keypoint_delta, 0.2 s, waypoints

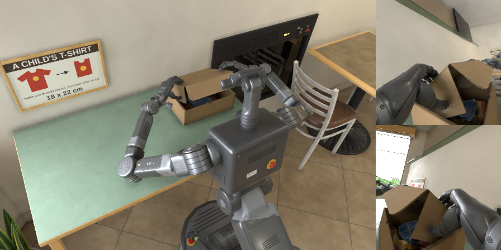R 245 977 1361, -82 51 -27, -57 -75 32, 66, tips 15 5 124, 21 86 125, 4 86 125, -13 84 122, -28 83 109. L 4 977 1227, 65 51 56, -3 75 -66, 67, tips 15 -5 125, 21 -88 126, 4 -88 125, -13 -88 122, -26 -85 110. Base. Camera 1157, 3 71 70, 100 -4 0

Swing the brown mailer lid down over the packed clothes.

R507500503497497502502504500t501501500i500498500m500498500r500500500l500500500 L494500497500497503499504497t502498500i500500500m500500500r500500500l500500500 B500500500
